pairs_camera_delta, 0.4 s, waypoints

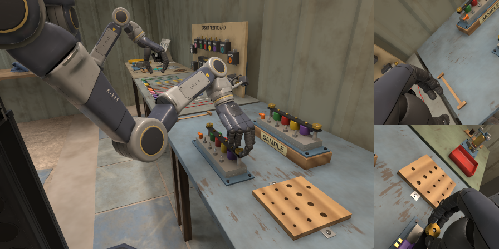R 154 71 648, 6 91 41, 50 33 -80, 16, tips 14 29 124, 24 59 125, 6 61 125, -10 43 56, -22 42 51. L -128 -231 951, 5 91 41, -99 11 -12, 32, tips 15 -23 124, 23 -71 126, 6 -70 125, -10 -41 66, -21 -39 59. Base. Camera 425, -5 -91 -41

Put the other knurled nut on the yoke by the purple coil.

R: position x=-1 y=-1 z=+0 rotation rx=+1.1 ry=+18.0 rz=+8.8 grip=-15 thumb thumb_x=+4 thumb_y=+14 thumb_z=-4 index index_x=-2 index_y=-9 index_z=-3 middle middle_x=+0 middle_y=-6 middle_z=-3 ring ring_x=-1 ring_y=-1 ring_z=+0 little little_x=+0 little_y=+0 little_z=+0 | L: position x=+0 y=+1 z=+0 rotation rx=-0.1 ry=+0.0 rz=+0.1 grip=+1 thumb thumb_x=+0 thumb_y=+0 thumb_z=+0 index index_x=+0 index_y=-1 index_z=+0 middle middle_x=+0 middle_y=-1 middle_z=+0 ring ring_x=+0 ring_y=+0 ring_z=+0 little little_x=+0 little_y=+0 little_z=+0
